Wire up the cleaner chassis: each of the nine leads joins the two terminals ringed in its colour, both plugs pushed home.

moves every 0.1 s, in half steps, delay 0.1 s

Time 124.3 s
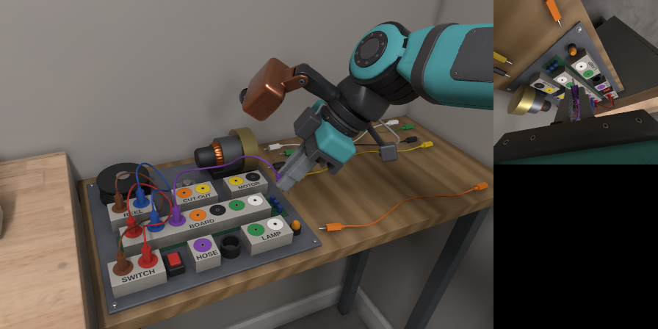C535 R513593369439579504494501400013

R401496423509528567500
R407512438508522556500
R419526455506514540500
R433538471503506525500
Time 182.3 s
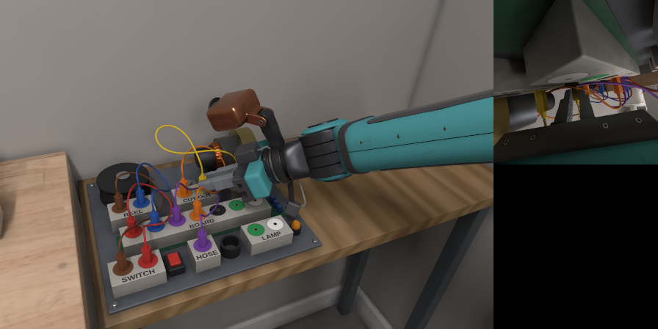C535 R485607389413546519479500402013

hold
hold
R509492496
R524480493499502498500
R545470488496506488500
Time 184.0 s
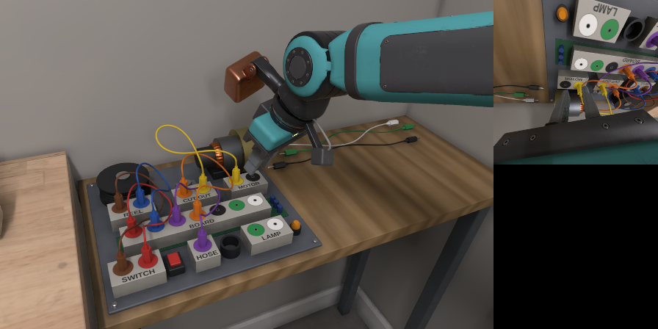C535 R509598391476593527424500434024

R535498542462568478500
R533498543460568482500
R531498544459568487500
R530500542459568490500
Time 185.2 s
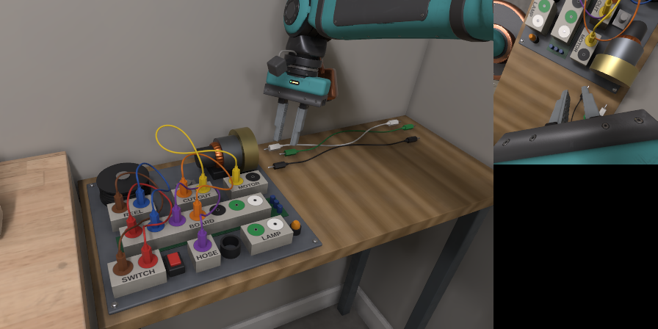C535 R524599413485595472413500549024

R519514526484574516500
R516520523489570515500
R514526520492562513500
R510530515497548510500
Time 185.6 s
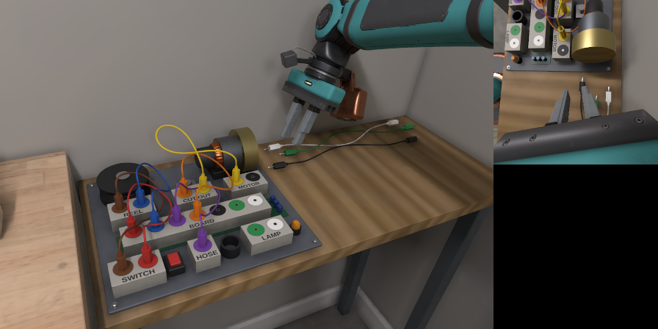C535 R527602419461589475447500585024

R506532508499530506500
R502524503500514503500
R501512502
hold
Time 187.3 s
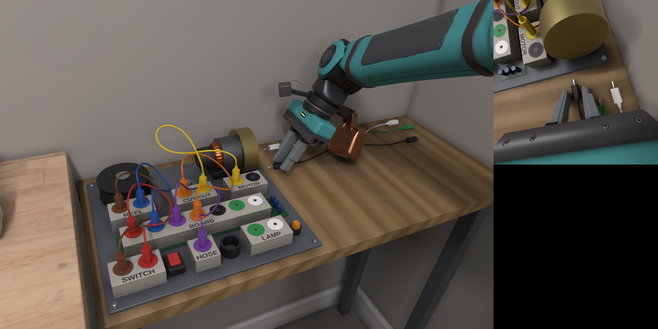C535 R523617419454587482463500593024

hold
R502498499
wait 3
R502478496503492498500
R503460493504480495500
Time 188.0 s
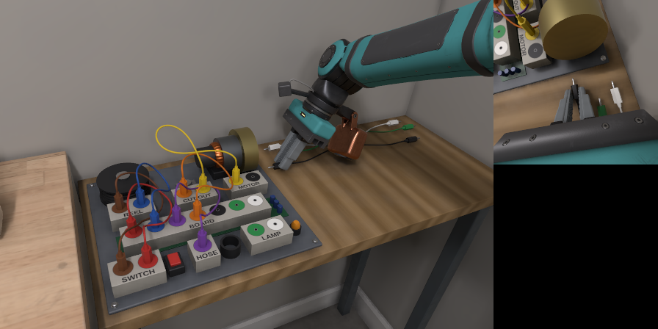C535 R523617419454587482464500593013

R505442487508460487500
R509440481511442480500
R511444477514430478500
R511450477518426480500
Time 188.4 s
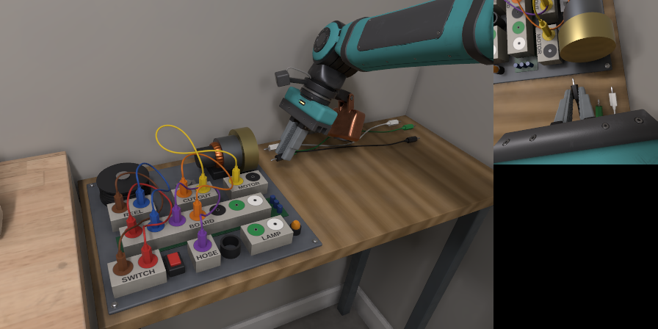C535 R524608417466591476442499581013

R513456476519424482500
R513460476523424484500
R511464477524426485500
R510466476526426489500
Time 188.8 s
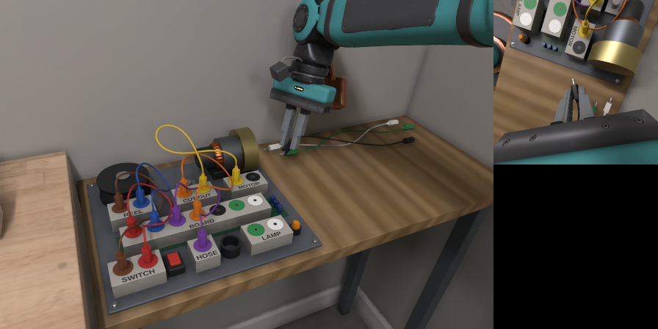C535 R526601413486596476414500551013

R510468476527428493500
R510468476531428495500
R510470476532428500500
R507472475534428503500
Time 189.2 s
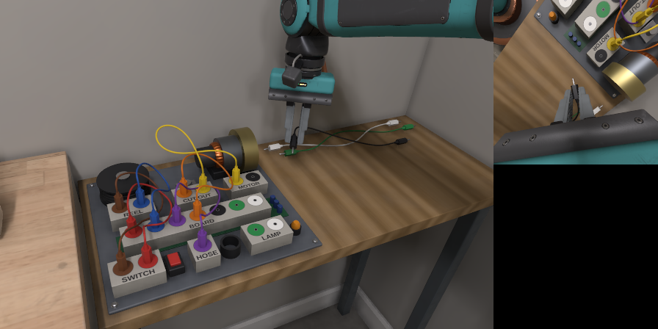C535 R527596410499599490400500509013

R506476474535430507500
R505480472537432511500
R502484469539434517500
R500488468542436521500
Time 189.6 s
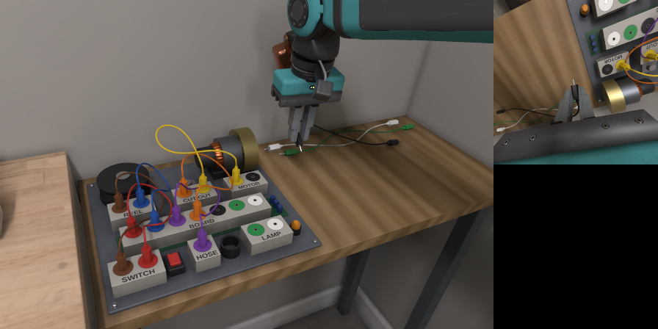C535 R528592405496599510406500465013

R495492469542438529500
R493494473542442534500
R489498478539446541500
R487498485537450545500
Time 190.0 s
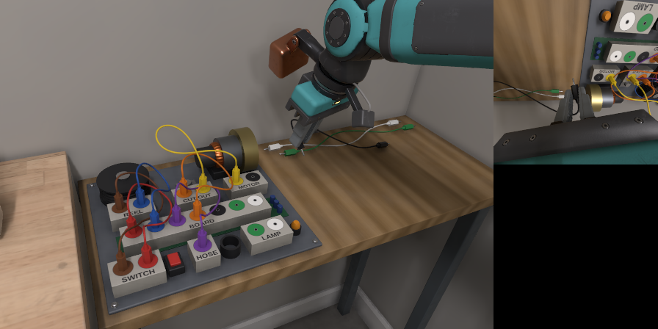C535 R527591400470590530429500429013

R480500492534458547500
R476500500531464547500
R466506504528470546500
R449520504527474545500
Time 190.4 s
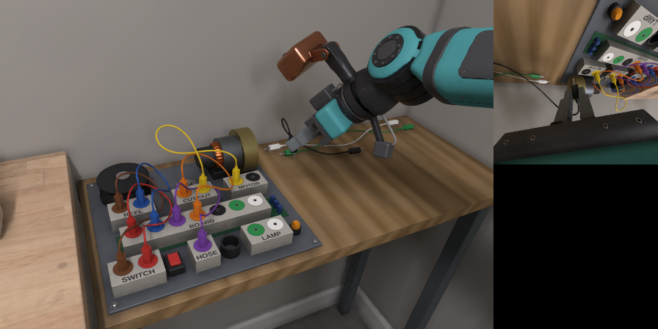C535 R524591398442574535448500415013

R436532504521482539500
R435538502514490527500
R447536501507496517500
R459530497
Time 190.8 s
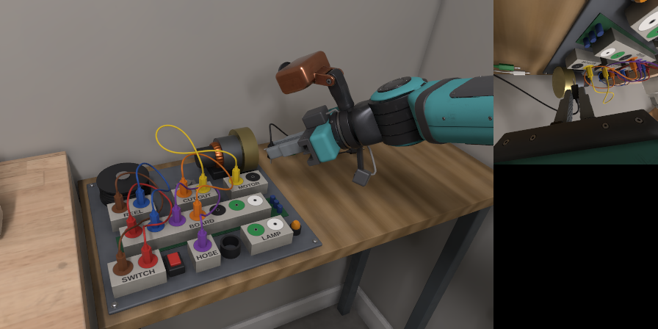C535 R514596399423553535458500409013

R473526497
R484518499501500502500
R493514497
hold
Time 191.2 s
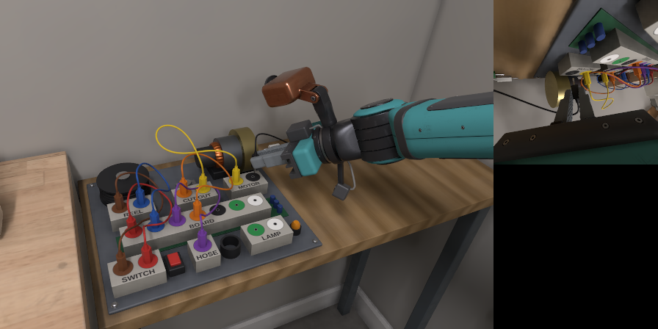C535 R508601399421550536459500409013

hold
hold
R502498499
R503500500
R503504500
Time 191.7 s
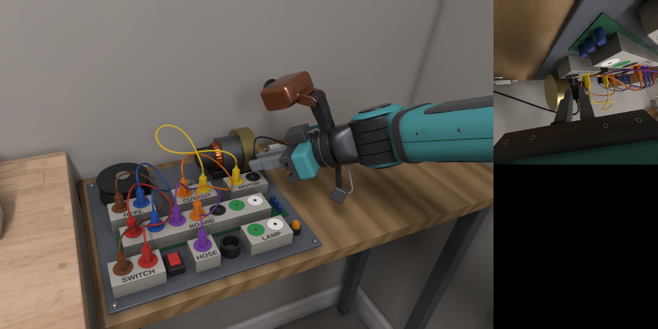C535 R508602399421550536459500409013

R502508499
R499510498
R499510498
R502506499
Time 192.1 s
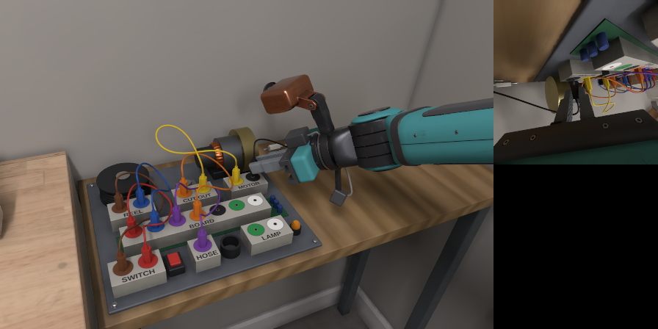C535 R508604399421549536459500409013

R502504499
hold
hold
hold
R502508499
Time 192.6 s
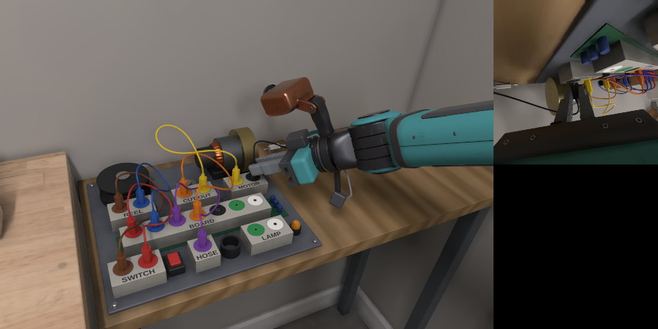C535 R508605399421549536459500409013

R502516499
R502522499
R502526499
hold
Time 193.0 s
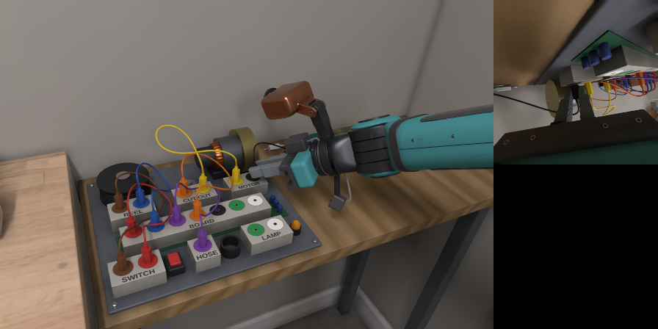C535 R508607399420548536459500409013

hold
R502510499
R502504499
R502498499
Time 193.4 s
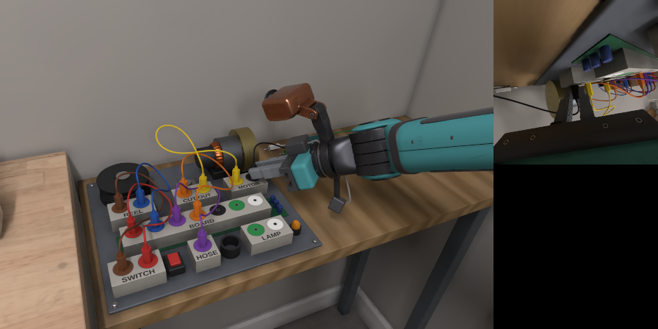C535 R508607399420548536459500409013

R502496499
R502494499
hold
hold
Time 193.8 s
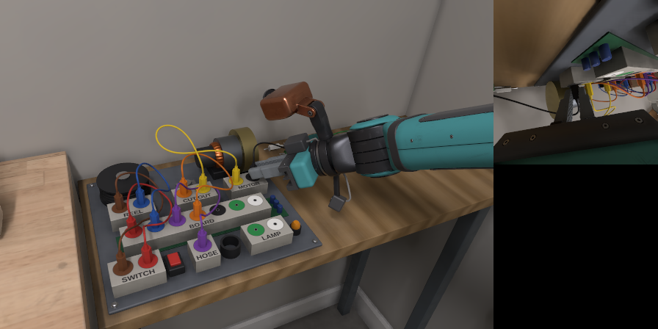C535 R508607399421549536459500409013

R502494499500500500511
hold
hold
hold
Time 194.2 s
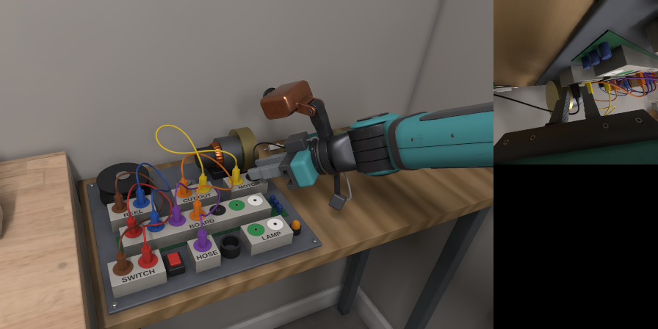C535 R508606399421550536459500409024

R503496498
R516486491
R533470484500496497500
R558454478497486490500
R579446480494472477500
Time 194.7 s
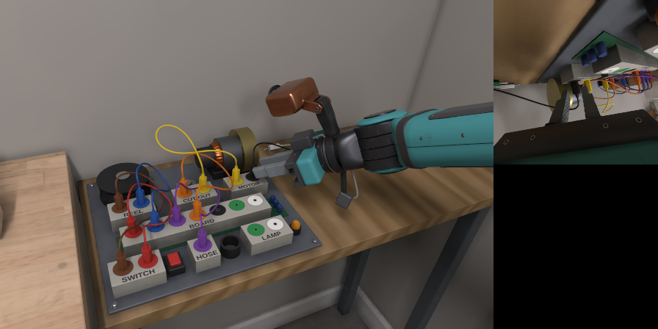C535 R511604398421550535460500408024

R589460505488462462500
R592478536486456446500
R590494561485454434500
R591498573489454429500
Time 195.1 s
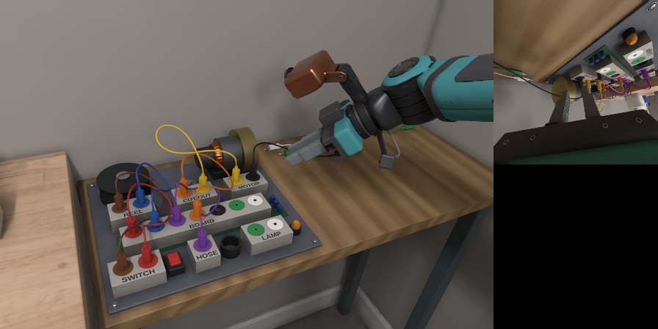C535 R526597400429569514482501402024

R590498576495456427500
R587498578501458428500
R584498577506458429500
R582500577511458429500
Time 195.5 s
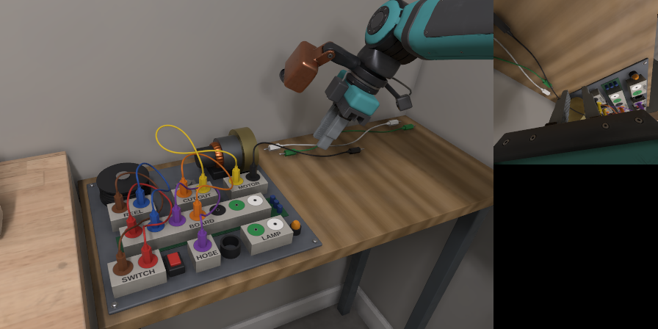C535 R541597413463593497509501400024

R579500574515458428500
R576502569519460430500
R568504565523462429500
R562506556527464431500
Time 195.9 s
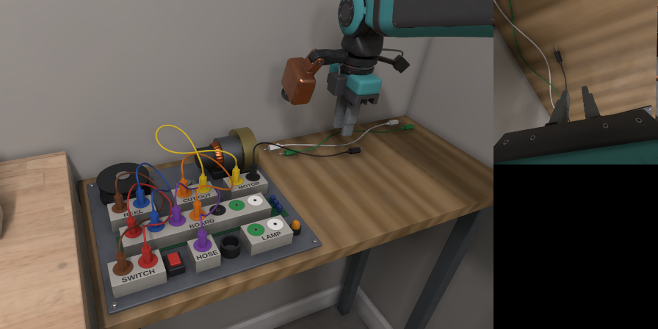C535 R555598426505600502533501406024

R548510547529468438500
R538514537527472449500
R525518524521480463500
R515518514514488478500
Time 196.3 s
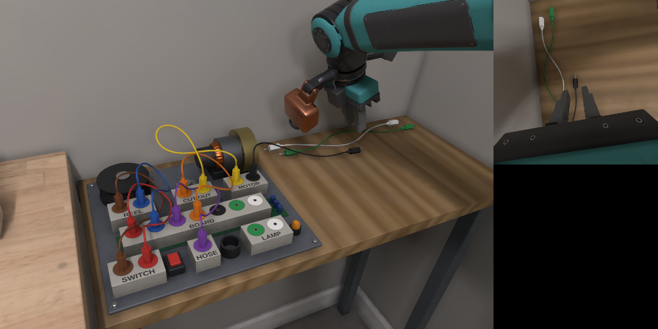C535 R564600434537590522550500414024

R507512507506494488500
hold
R502500499
hold
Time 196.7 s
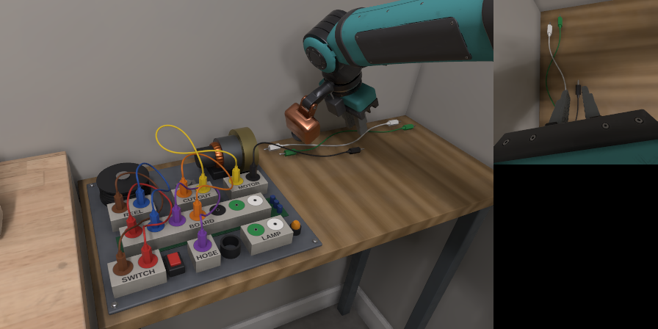C535 R565602435543586527554500416024

hold
R499508498500508503500
R496522498499518506500
R496540498497530507500
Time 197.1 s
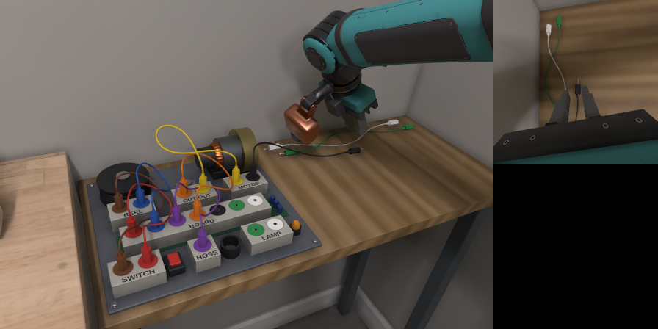C535 R565604435542587525550500413024

R498552497497534507500
R506556501497528507500
R514552502
R515538504500506503500
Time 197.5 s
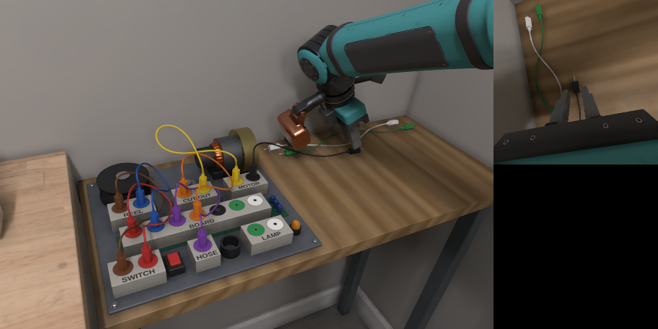C535 R565612435543589517536500407024

R511526502
hold
hold
R502498499
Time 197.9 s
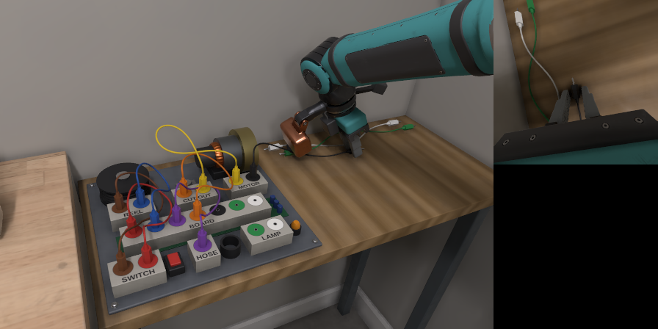C535 R566617436542589516534500406024

R502498499500500500476
hold
hold
hold
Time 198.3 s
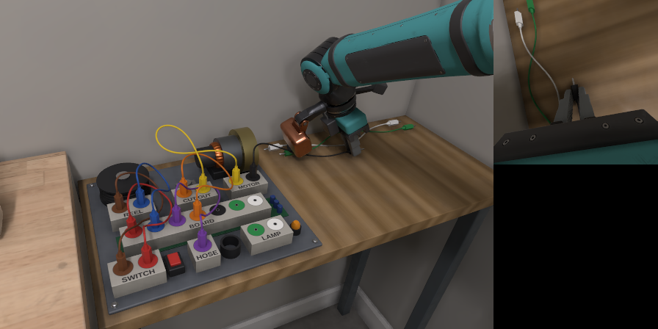C535 R566617436543589516534500406013

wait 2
R499476496500500503500
R495452493497502507500
R484416482493504522500
R468398466488510538500
R447398442483516556500
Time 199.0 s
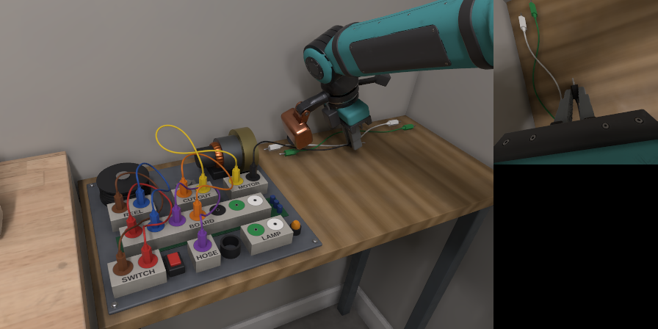C535 R565611435539591514533500406013

R426416423481520567500
R406446405482524572500
R395466398485528572500
R391484391487530571500
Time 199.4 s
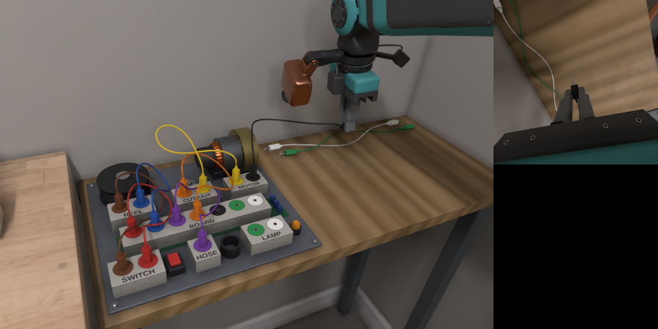C535 R554596423505600502523501403013

R391492391491530570500
R391494391494530571500
R392494393497532568500
R393492394501534568500
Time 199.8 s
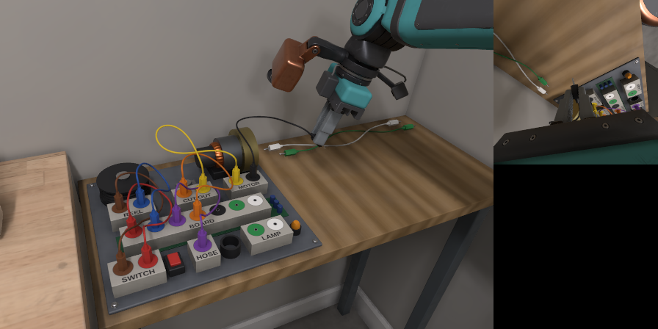C535 R534593405464593500504501400013

R395490398506536567500
R395492400509536567500
R397496407511536563500
R401512426511528554500
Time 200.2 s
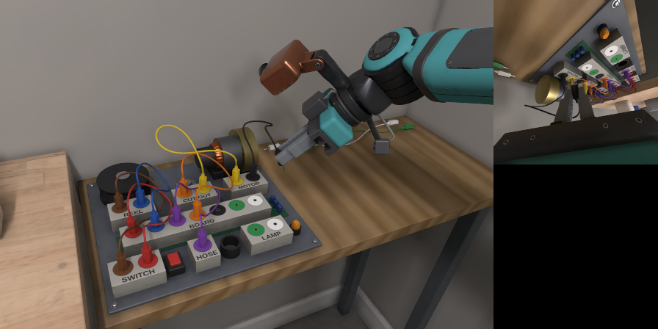C535 R516592387431571513483501401013

R409526444510520542500
R424538468508512529500
R437540481506506518500
R456536490
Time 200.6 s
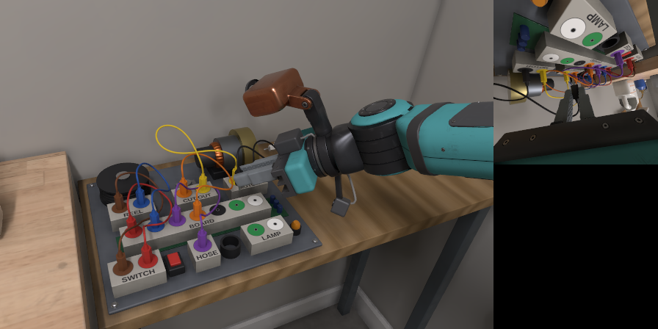C535 R499595377417549527469501405013

R468532493501500504500
R482524496
R492516496
R498508497
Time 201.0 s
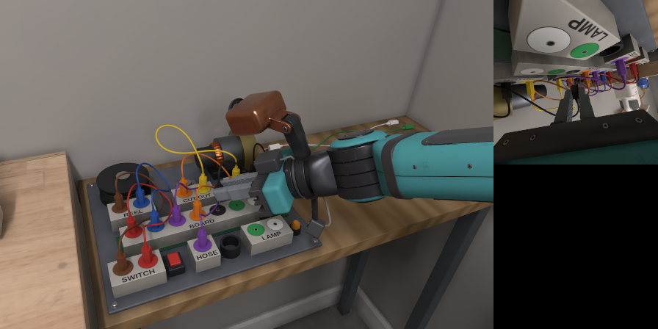C535 R492602375415545528468500405013

hold
hold
R502498499
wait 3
R502500499
R502504499
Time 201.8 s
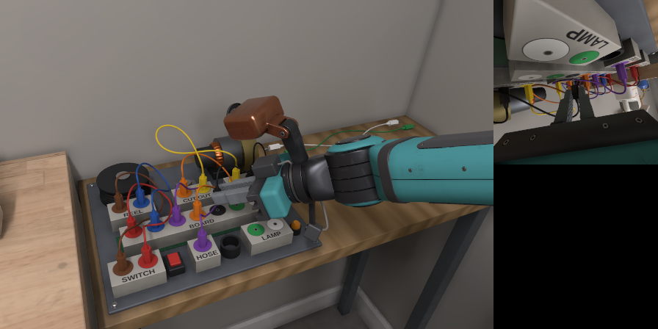C535 R492602375415545528468500405013

R492504506
R482500516
R473498524
R471496528
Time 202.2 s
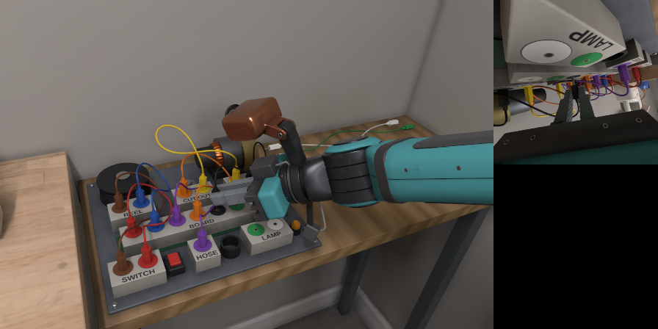C535 R491603376415545528468500405013

R471498528
R471496525
R482496516
R495496503
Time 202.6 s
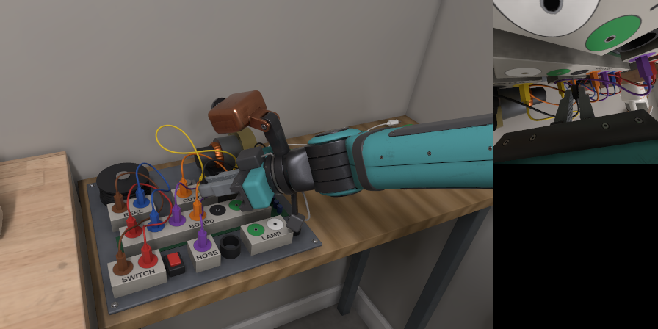C535 R485603382415545528468500405013

R521496481
R543494460
R548494454
R539496462
